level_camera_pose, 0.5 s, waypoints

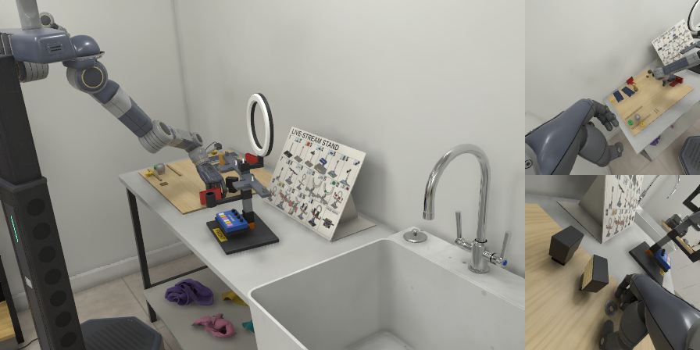R -239 823 1946, 0 100 0, 63 0 -78, 27, tips 16 17 107, 17 76 107, 6 44 74, -10 40 66, -21 39 59. L -758 335 2234, 6 98 -17, -94 0 -35, 27, tips 14 -26 124, 24 -68 125, 6 -68 126, -10 -40 66, -21 -39 59. Base. Camera 828, -3 36 93, 100 8 0
R440706737500600500563500422027t500500500i500500500m500500500r500500500l500500500 L311584809506598483406500465027t500500500i500500500m500500500r500500500l500500500 B500500500

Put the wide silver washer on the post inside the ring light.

R440706737500600500563500422018t500505499i500492500l500500499 Lr500500499
